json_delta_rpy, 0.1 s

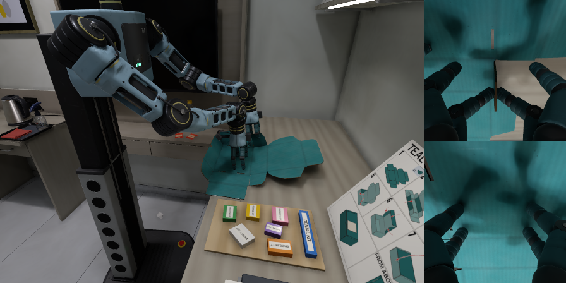R 456 61 869, 12 -2 -99, 15 99 0, 79, tips 19 -48 131, 19 47 131, -19 48 131, -19 -48 131. L 524 205 908, 20 -2 -98, 14 99 1, 86, tips 19 51 131, 19 -51 131, -19 -7 126, -19 7 126. Base. Camera 420 -767 1389, -9 88 -46, 100 8 -2

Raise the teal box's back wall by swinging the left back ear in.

{"right": {"grip": 0.57}, "left": {"position": {"x": -4.0, "y": 0.2, "z": -0.7}, "rotation": {"roll": -0.5, "pitch": -3.6, "yaw": 0.1}}}
